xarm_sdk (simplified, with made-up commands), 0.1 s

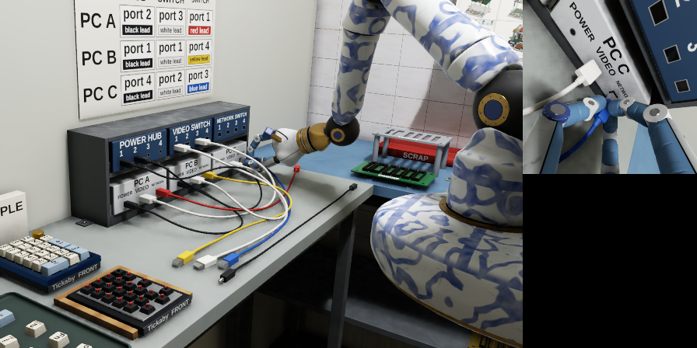R 631 -175 44, 90 3 -44, 25 -86 45, 5, tips 0 -14 146, 4 2 142, -12 7 146. Base. Camera -35 862 383, 50 -82 -29, -84 -54 6
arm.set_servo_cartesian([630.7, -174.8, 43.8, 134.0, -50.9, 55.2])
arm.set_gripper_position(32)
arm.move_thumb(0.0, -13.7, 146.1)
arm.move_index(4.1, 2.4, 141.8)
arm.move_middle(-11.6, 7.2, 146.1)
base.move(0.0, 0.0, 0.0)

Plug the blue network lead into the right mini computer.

arm.set_servo_cartesian([630.7, -174.6, 44.4, 135.6, -50.7, 54.5])
arm.set_gripper_position(0)
arm.move_thumb(-1.0, 2.7, 137.1)
arm.move_index(4.0, 2.1, 141.9)
arm.move_middle(3.0, -10.9, 133.5)
